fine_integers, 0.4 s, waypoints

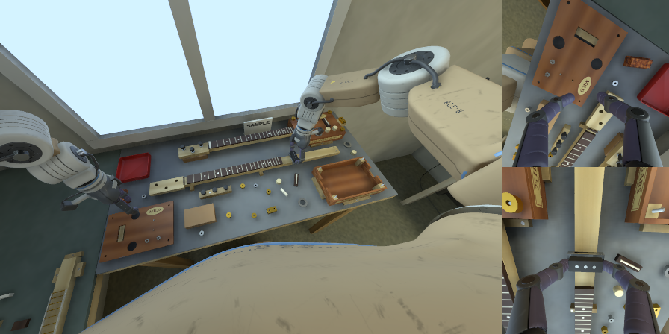R 460 -311 57, 0 0 -100, -100 1 0, 46, tips 0 -31 146, 0 31 146. L 361 308 132, 0 0 -100, 86 51 0, 34, tips 0 26 146, 0 -25 147. Base. Head -14 57. Camera 85 -17 646, 52 -13 -84, -25 -97 0
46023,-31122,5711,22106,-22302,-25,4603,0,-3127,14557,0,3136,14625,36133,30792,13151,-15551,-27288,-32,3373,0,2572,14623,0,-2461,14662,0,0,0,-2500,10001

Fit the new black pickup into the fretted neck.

46002,-31125,4912,22105,-22319,4,3111,0,-1378,14078,0,627,13925,36131,30792,13151,-15551,-27285,-34,3405,0,2568,14628,0,-2469,14679,18,2,2,-2489,9997
